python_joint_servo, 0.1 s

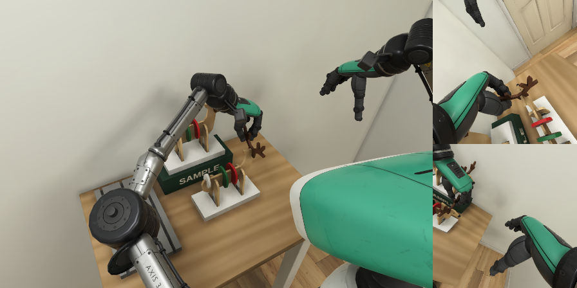R joints 95 60 -30 118 -101 115 -136, 453 -267 318, 0 0 -100, 100 0 0, 96, tips 15 -12 123, 21 106 124, 4 106 125, -13 107 122, -28 104 102. L joints 106 19 -72 75 105 -73 -28, 556 -70 196, 1 -4 -100, -9 100 -4, 6, tips 15 -36 124, 24 -57 126, 6 -57 125, -10 -42 57, -22 -41 52. Torso joints 157. Base. Camera 51 272 730, 65 -32 -68, -43 -90 2
right.servo_j([1.660, 1.055, -0.532, 2.056, -1.770, 2.001, -2.380])
right.gripper.move(0.096)
right.move_thumb(0.015, -0.012, 0.123)
right.move_index(0.021, 0.106, 0.124)
right.move_middle(0.004, 0.106, 0.125)
right.move_ring(-0.013, 0.107, 0.122)
right.move_little(-0.028, 0.104, 0.102)
left.servo_j([1.848, 0.324, -1.256, 1.317, 1.834, -1.279, -0.494])
left.gripper.move(0.006)
left.move_thumb(0.015, -0.036, 0.124)
left.move_index(0.024, -0.057, 0.126)
left.move_middle(0.006, -0.057, 0.125)
left.move_ring(-0.010, -0.042, 0.057)
left.move_little(-0.022, -0.041, 0.052)
torso.move(0.157)
base.move(0.000, 0.000, 0.000)

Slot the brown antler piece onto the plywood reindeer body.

left.gripper.move(0.014)
left.move_thumb(0.015, -0.031, 0.124)
left.move_index(0.024, -0.062, 0.126)
left.move_middle(0.006, -0.062, 0.125)
left.move_ring(-0.010, -0.042, 0.059)
left.move_little(-0.021, -0.041, 0.053)
